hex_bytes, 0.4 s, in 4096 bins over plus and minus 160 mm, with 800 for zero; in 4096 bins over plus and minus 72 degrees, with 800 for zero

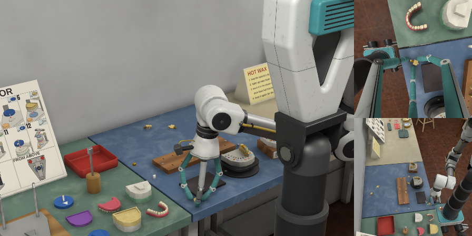R 47 855 1330, -12 99 3, 4 -2 100, 27, tips 0 -20 200, 18 10 199, -17 9 199. Base. Camera 869, 0 42 91, 100 1 0

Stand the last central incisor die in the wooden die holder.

80E8027909657C5813D79800800800800800800800800800800800800
